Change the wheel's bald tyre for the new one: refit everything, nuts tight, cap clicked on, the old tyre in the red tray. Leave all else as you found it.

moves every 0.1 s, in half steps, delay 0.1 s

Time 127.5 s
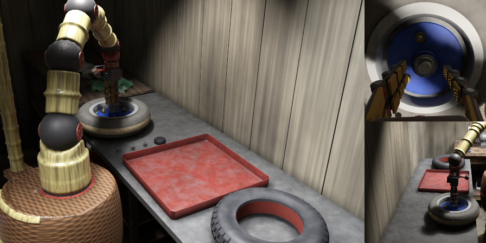C525 R422677688500600500553500415068e415555596

hold
R499514497
R500528500
R501534498
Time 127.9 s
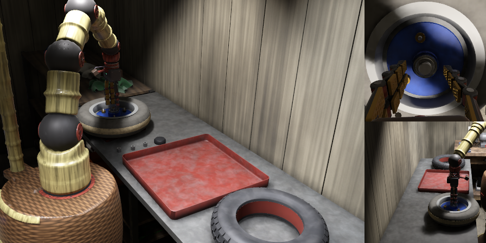C525 R422681688500600500553500415067e415557597

R501528498
R500524496
R500520496
R500512496
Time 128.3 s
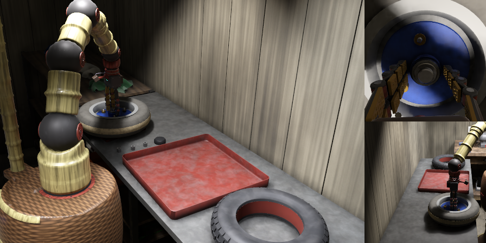C525 R422687688500600500553500415067e415559599

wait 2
R499496497500500500460
R499496497500500500460
R499496497500500500460
hold
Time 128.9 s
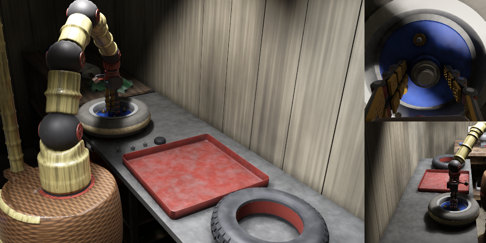C525 R422688688500600500553500415066e415560600

R500496496500500500460
R501496498500500500460
R501496498500500500490
R499496497500500500490
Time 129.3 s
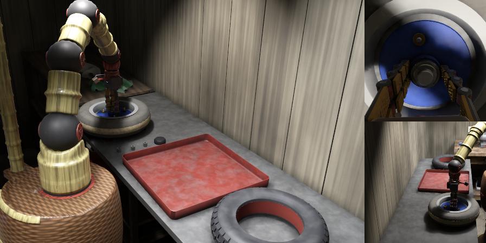C525 R422688688500600499553499415056e415560600

R499496497500500500490
hold
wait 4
R502488497
R502478497
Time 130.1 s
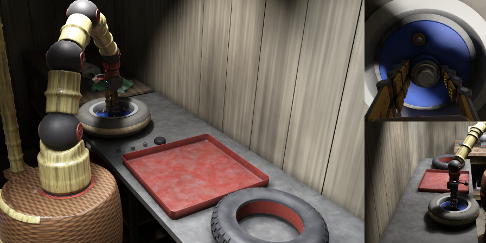C525 R422688688500600499553499415056e415560600

R499472497
R499472497
R499470497
R501470498
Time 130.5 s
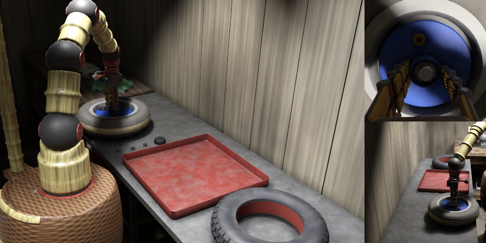C525 R422683688500600499553499415056e415558598

R501470498
R500472496
R500472496
R500474496
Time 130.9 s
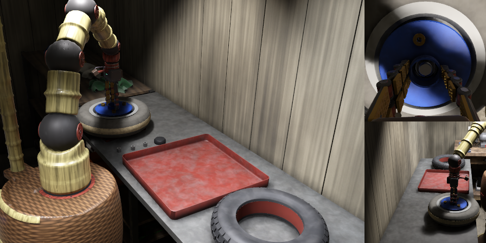C525 R422678688500600499553499415056e415555596

R499482497
R499490497
hold
hold
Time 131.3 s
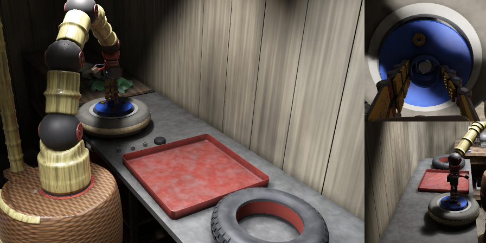C525 R422676688500600499553499415056e415555596

R508482498
R518472497
R540472499
R561482500
R583490501
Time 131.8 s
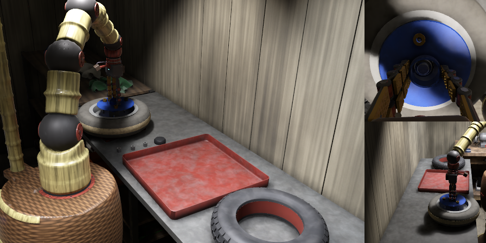C525 R428672688500600499553499415056e418554595

R597496503
R602498501
R604494502
R605492501
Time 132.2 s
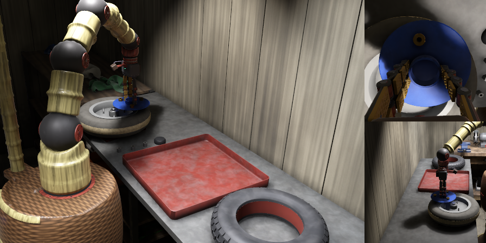C525 R448672689499600499553500415056e428557597

R605492501
R605496501
R604496502
R604494502
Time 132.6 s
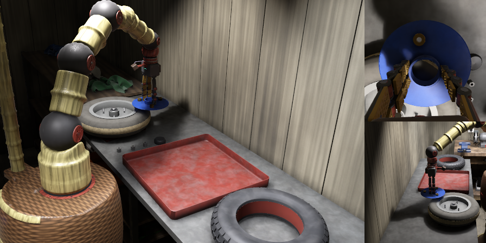C525 R471672690499600499553499415056e439562599

R599494502
R586498501
R571498499
R555506498
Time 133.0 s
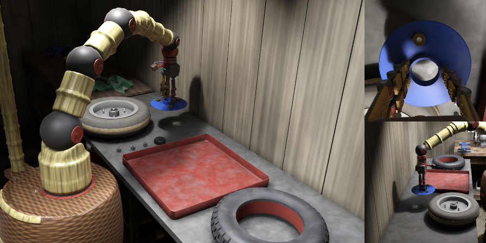C525 R492673691499600499553499415056e448568601

R545516499
R533530499
R524540498
R514554497
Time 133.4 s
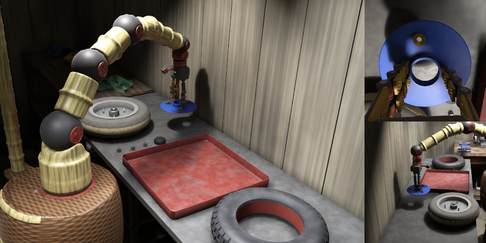C525 R501678691500600499553499415056e453574604

R505566496
R499576497
R499578497503500499500
R499568497
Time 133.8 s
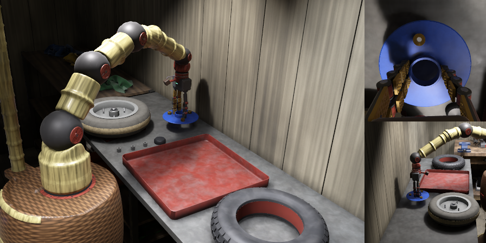C525 R502694691500600499553499415056e455582607

R500550496
R500530496
R500518496
R499506497
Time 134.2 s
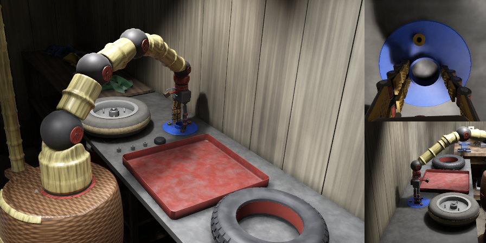C525 R502705691500600500553500415056e456586609

hold
hold
R501496498
hold
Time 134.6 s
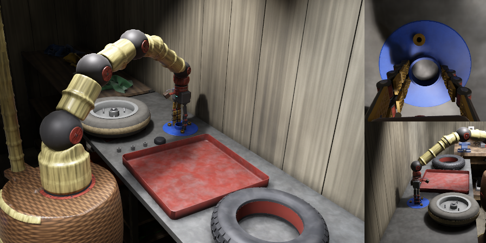C525 R502705691500600500553500415056e456586609

hold
R499496495
hold
R499494497
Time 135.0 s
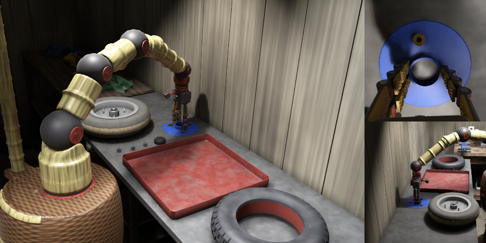C525 R502705691500600500553500415056e456586609

hold
hold
R500494496
R500496496500500500511
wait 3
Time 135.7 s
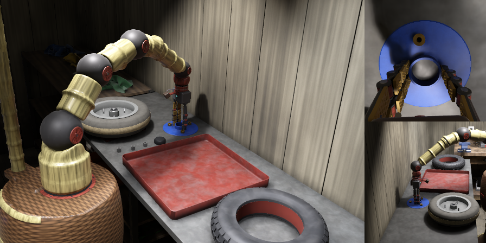C525 R502705691500600500553500415056e456586609

hold
hold
hold
hold
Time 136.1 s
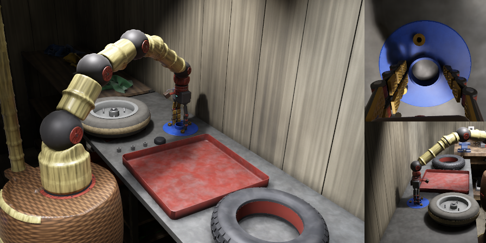C525 R502705691500600500553500415067e456586609

R498482496
R496464495500500500495
R498432496
R499412495
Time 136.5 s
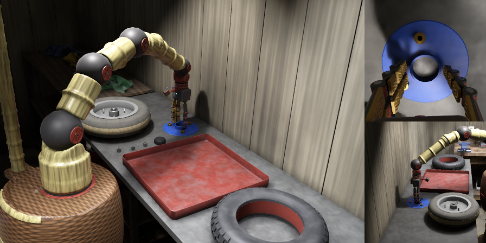C525 R502698691500600499553500415067e455582607

R498404496
R493414496
R483430497
R470446496
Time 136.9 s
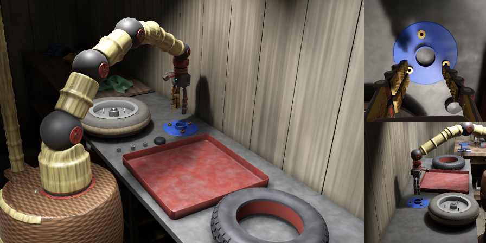C525 R500680691500600500553500415062e452573603

R454462495
R440472494
R421484492
R406492492
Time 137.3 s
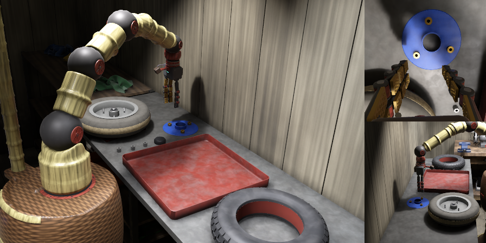C525 R487675691500600500553500415062e445566601

R395496492
R393496491
R391498490
R391496490
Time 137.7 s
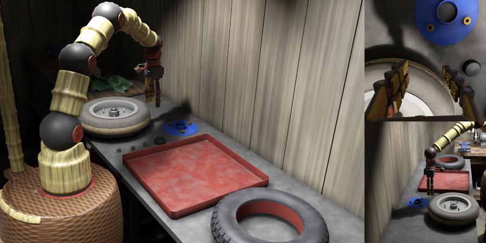C525 R464675690501600500553499415062e433560598

R391496490
R392496493
R390498492
R393498491
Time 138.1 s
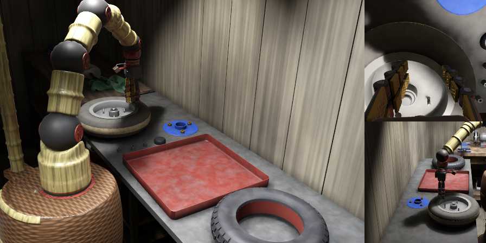C525 R440675688501600500553499415062e422556596

R405496491
R418498492
R448508494
R474514496
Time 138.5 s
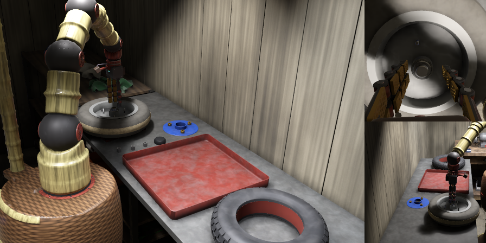C525 R422676688501600500553499415062e415555595

R493512496
hold
hold
hold
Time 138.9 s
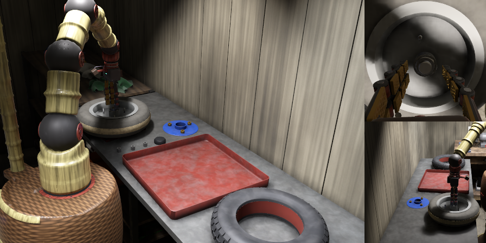C525 R421678687500600500553499415062e414555596

hold
R501512498
R504528500
R503534499
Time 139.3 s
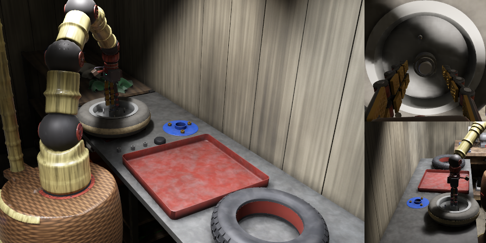C525 R422681688500600499553499415062e415557597

R501528498
R499524497
R500520496
R500512496
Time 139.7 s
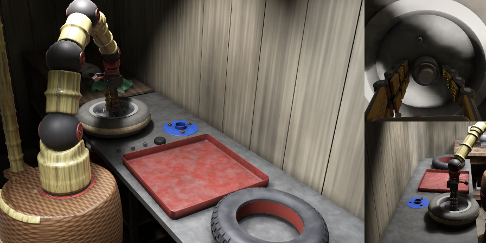C525 R422688688500600499553499415062e415559600

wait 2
R500496496500500500460
R499496497500500500460
R501496498500500500460
hold
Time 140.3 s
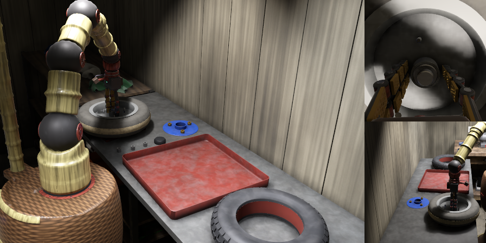C525 R422688688500600499553499415061e415560600

R500496496502500501460
R500496496502500501460
R499496497500500500460
R499496497500500500490
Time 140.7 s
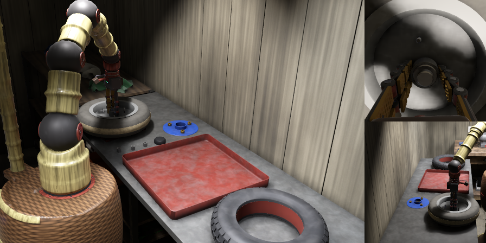C525 R422688688500600500553500415048e415560600

R499496497500500500490
R499496497500500500490
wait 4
R499486497
R499478497
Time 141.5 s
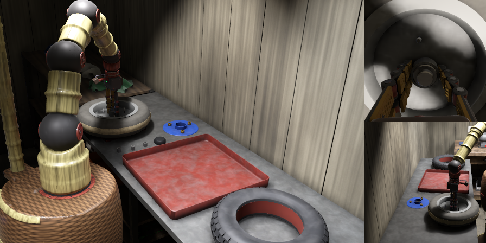C525 R422688688500600499553500415047e415560600

R501468498
R501464498
R500464496
R500466496
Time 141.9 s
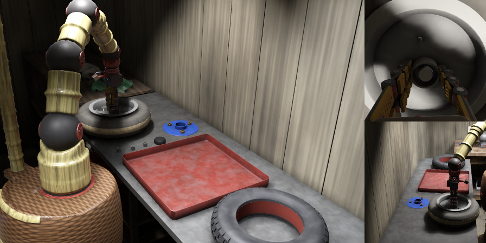C525 R422683688500600499553500415047e415557598

R501460498
R501460498
R501462498
R499468497
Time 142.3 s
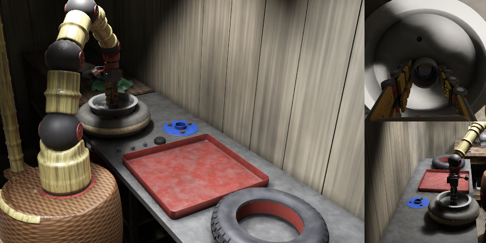C525 R422677688500600499553500415047e415555596

R499476497
hold
hold
R501490498
R502488497
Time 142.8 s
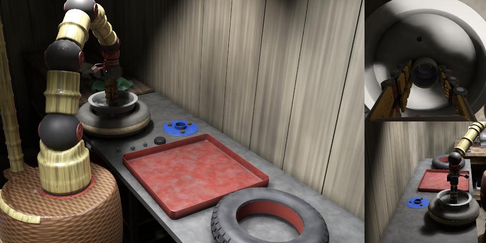C525 R422675688500600499553500415047e415554595

R509478496
R523470497
R547472500
R570484500
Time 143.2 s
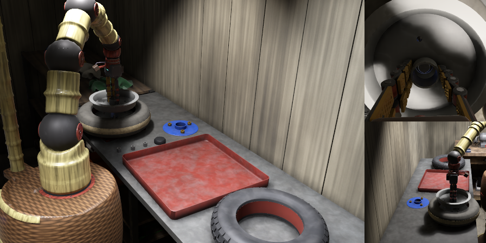C525 R425672688500600500554500416047e417553594

R591492501
R604492502
R608492503
R608490503
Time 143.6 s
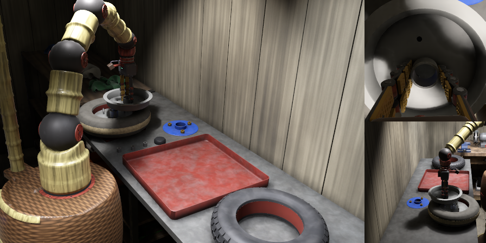C525 R445672689499600499554500416047e426556596

R608490500
R608490503
R608492503
R608492503
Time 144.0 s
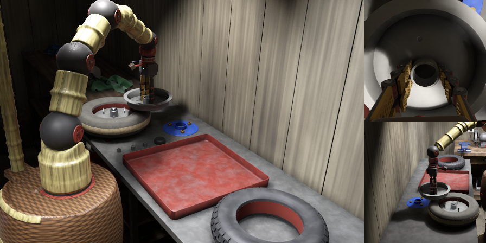C525 R469672690499600499554500416047e437561598

R604490502
R598492501
R582494500
R566500500
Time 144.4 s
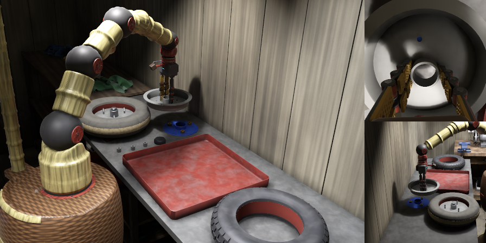C525 R491672691499600499553500415047e448568601

R548510499
R536522498
R523538497
R511552497
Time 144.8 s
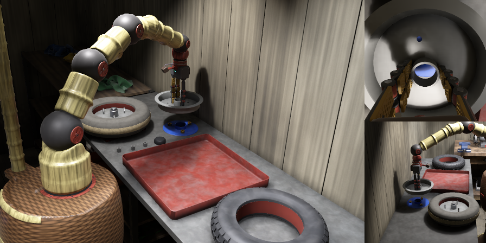C525 R501677691500600499553500415047e453573603

R504566498
R502574497
R499564497
R498548496
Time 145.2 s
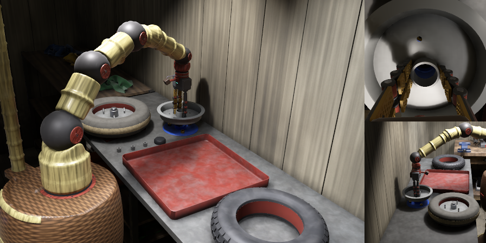C525 R502693691500600499553499415047e455581607

R499528497
R500516496
R500504496
hold
